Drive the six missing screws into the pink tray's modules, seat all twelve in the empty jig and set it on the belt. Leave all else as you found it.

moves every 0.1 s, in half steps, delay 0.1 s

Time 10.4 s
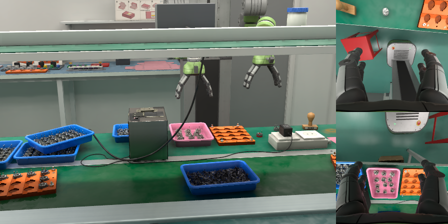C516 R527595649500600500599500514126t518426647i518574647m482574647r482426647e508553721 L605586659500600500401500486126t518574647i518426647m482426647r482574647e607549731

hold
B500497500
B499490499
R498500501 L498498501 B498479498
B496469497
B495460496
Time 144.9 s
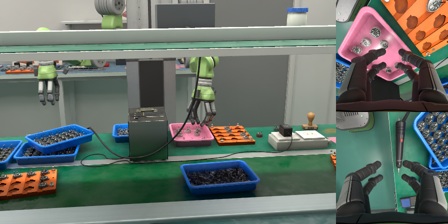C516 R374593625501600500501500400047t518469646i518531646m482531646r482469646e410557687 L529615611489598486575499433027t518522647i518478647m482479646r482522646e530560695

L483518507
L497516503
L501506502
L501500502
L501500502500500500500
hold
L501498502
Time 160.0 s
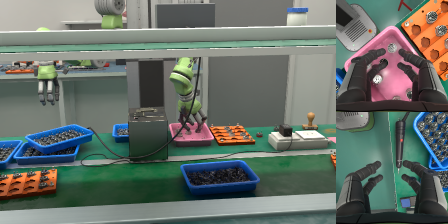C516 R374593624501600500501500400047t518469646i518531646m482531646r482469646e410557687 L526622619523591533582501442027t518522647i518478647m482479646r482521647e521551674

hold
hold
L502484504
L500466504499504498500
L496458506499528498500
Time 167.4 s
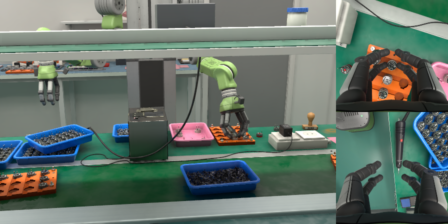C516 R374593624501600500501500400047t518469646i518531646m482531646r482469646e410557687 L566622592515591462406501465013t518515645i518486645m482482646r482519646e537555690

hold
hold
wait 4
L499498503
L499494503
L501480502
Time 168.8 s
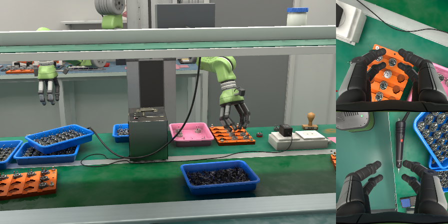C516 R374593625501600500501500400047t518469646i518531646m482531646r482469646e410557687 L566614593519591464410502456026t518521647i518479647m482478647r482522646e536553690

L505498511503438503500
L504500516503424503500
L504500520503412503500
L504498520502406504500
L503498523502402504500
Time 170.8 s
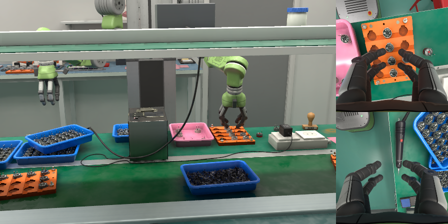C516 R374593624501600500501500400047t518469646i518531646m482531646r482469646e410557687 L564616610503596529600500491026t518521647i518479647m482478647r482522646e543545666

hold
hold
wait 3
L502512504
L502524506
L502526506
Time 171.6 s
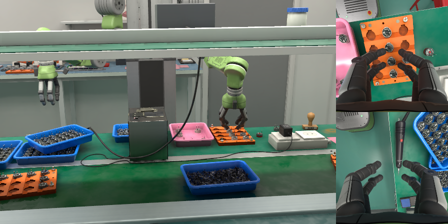C516 R374593624501600500501500400047t518469646i518531646m482531646r482469646e410557687 L564618610503596529600500491026t518521647i518479647m482478647r482522646e543545666

L499522503t500497500i500503500m500503500r500498500
L501514502t500494500i500506500m500505500r500496500
L501506502m500505500r500496500
Lt500496500i500505500m500505500r500496500
Lt500498500m500500499r500496501
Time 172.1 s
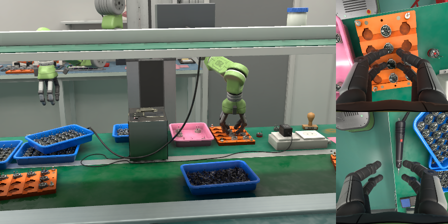C516 R374593624501600500501500400047t518469646i518531646m482531646r482469646e410557687 L564623610503596529600500491016t518516647i518484647m482481647r482519646e543546665

L502500504i500502499m500502499r500499500
Lt500496498i500506497m500508497r500495498
Lt500495498i500508497m500510497r500493497
Lt500494498i500507498m500511497r500493497
hold
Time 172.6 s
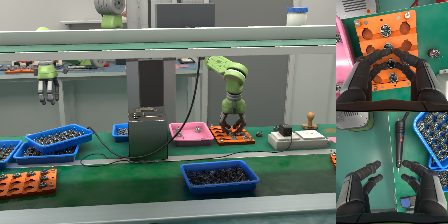C516 R374593624501600500501500400047t518469646i518531646m482531646r482469646e410557687 L564623610503596529600500491004t518511645i518491644m482483646r482516646e543547665

L502500504
L504502505t500505502i500493503m500501501r500500502
Lt500506502
Lm500502501r500500502
Lt500505501i500494501m500500501r500503502
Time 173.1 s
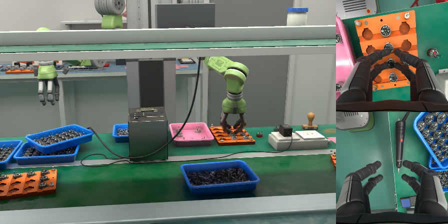C516 R374593625502600500501500400047t518469646i518531646m482531646r482469646e410557687 L564622610502596529600500491009t518513646i518488646m482484647r482514646e543546665

Lt500508500i500491500m500494500r500509501
Lm500493500r500511501
Lr500507500
Lm500494501r500502499
L500498504r500499499
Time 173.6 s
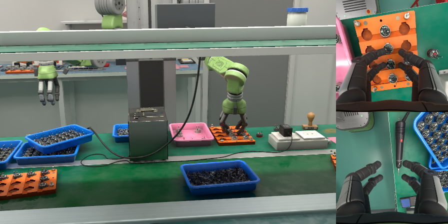C516 R374593624501600500501500400047t518469646i518531646m482531646r482469646e410557687 L565623610502596529600500491026t518521646i518479647m482478647r482523648e543547665

Lm500499500
Lm500501500
Lm500502500
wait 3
L501494502
L501482502
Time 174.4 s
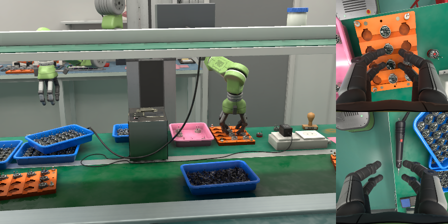C516 R374593624501600500501500400047t518469646i518531646m482531646r482469646e410557687 L565623611503596529600500491027t518521646i518478647m482478647r482522647e543547666

L499472503
L498466501
L498468501
L500480500
hold
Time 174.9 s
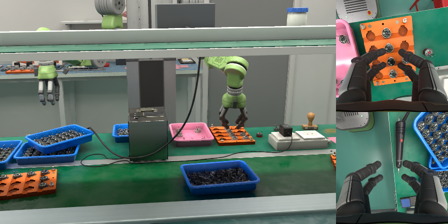C516 R374593625501600500501500400047t518469646i518531646m482531646r482469646e410557687 L564616610503596529600500491027t518521646i518478647m482478647r482522647e543545666

hold
hold
hold
L498494505500502500500
L493490505500506500500
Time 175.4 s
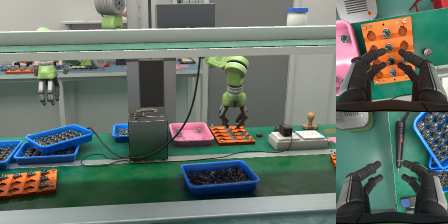C516 R374593624501600500501500400047t518469646i518531646m482531646r482469646e410557687 L564615610503596529600500491027t518521646i518478647m482478647r482522647e543545666

Re499502498 L478492505498522501500e484498509
L459496506496540502500
L437498509496564502500
L418500511494584502500
L406500509494594502500
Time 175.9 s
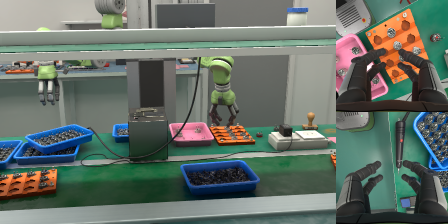C516 R374593624501600500501500400047t518469646i518531646m482531646r482469646e410557687 L553614611512596524588500453027t518521646i518478647m482478647r482522647e536547671

L404500508495596504500
L403500506497598508500
L402502504497598508500
L406500505499592507500
L415500503500582506500
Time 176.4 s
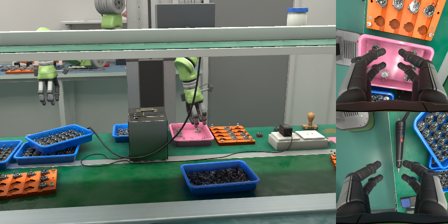C516 R374593624501600500501500400047t518469646i518531646m482531646r482469646e410557687 L526615612520598503515500401027t518521646i518478647m482478647r482522647e523552686

L437506500500562506500
L460512502500540504500
L482516503499518503500
L496518502
L503510501501500502500
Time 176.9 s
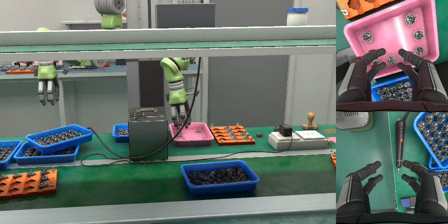C516 R374593624501600500501500400047t518469646i518531646m482531646r482469646e410557687 L513617612517598495474500404027t518521646i518478647m482478647r482522647e519554690

hold
hold
hold
L501500502
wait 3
L503512503
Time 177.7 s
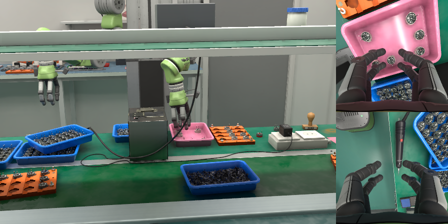C516 R374593624501600500501500400047t518469646i518531646m482531646r482469646e410557687 L513618612517599496474500403027t518521646i518478647m482478647r482522647e519555690

L503526503
L502530504
L502526504t500498500i500503500m500504500r500497500
L501516502t500495500i500505500m500506500r500494500
L501506502i500505500
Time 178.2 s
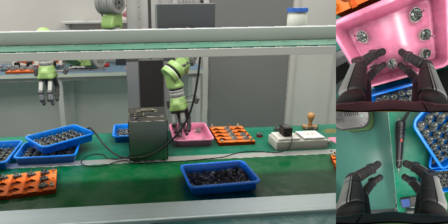C516 R374593624501600500501500400047t518469646i518531646m482531646r482469646e410557687 L514625612517599496474501404025t518520646i518479647m482480647r482521647e519556690

L501502502t500495500i500505500m500502500r500494500
Lt500499499i500503499m500505498r500496498
Lt500497498i500507497m500510496r500491496
Lt500497498m500511496r500491496
hold
